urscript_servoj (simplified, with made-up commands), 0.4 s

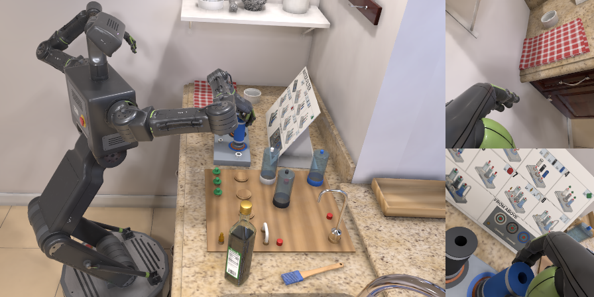R joints 111 46 -103 112 67 -90 96, 505 -216 145, 1 1 -100, 86 -51 0, 36, tips 15 20 124, 23 71 126, 6 71 125, -11 43 56, -22 42 51. L joints 112 107 -62 131 103 -98 26, 260 403 251, 0 -1 -100, -100 0 0, 96, tips 15 12 123, 21 -106 124, 4 -106 125, -13 -107 122, -28 -104 102. Torso joints 420. Base. Camera -395 -1369 1022, 48 67 -57, 84 -54 7
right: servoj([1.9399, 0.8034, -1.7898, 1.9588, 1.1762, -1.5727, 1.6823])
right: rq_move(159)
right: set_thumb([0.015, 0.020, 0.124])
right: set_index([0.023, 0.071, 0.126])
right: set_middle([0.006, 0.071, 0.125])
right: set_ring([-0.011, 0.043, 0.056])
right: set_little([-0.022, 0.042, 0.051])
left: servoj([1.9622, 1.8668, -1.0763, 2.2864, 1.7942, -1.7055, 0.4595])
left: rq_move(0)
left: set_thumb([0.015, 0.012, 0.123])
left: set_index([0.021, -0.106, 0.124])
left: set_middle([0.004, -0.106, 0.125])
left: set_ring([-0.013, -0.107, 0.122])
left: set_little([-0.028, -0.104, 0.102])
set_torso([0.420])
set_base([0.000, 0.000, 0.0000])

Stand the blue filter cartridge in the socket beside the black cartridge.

right: servoj([1.9215, 0.8046, -1.7971, 1.9654, 1.1558, -1.5628, 1.6954])
right: rq_move(197)
right: set_thumb([0.017, 0.041, 0.119])
right: set_index([0.022, 0.060, 0.123])
right: set_middle([0.006, 0.060, 0.122])
right: set_ring([-0.011, 0.043, 0.055])
right: set_little([-0.021, 0.042, 0.051])
set_base([0.000, 0.000, -0.0002])
